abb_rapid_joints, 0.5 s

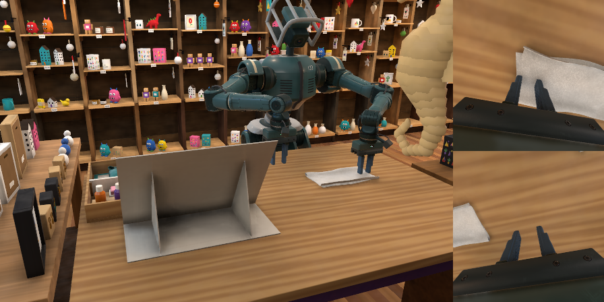R joints 79 48 -77 84 -97 95 36, 524 -288 95, -1 0 -100, -2 -100 0, 33. L joints 79 15 -89 65 -98 84 49, 553 71 19, -1 0 -100, -2 -100 0, 26. Torso joints 303. Base. Camera 1626 -850 560, -90 30 -33, 32 95 -1
T_ROB_R: MoveAbsJ [79.4,47.8,-76.8,84.0,-97.1,94.8,36.4], vmax, fine, tool0;
T_ROB_R: g_MoveTo 32.6;
T_ROB_L: MoveAbsJ [79.3,14.7,-89.2,64.8,-98.0,84.1,49.3], vmax, fine, tool0;
T_ROB_L: g_MoveTo 26.5;
Set_torso [303.4];
Set_base [0.0,0.0,0.0];

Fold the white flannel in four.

T_ROB_L: MoveAbsJ [79.1,12.7,-89.4,63.2,-98.2,84.0,49.8], vmax, fine, tool0;
T_ROB_L: g_MoveTo 42.5;
Set_base [0.0,-0.2,0.0];
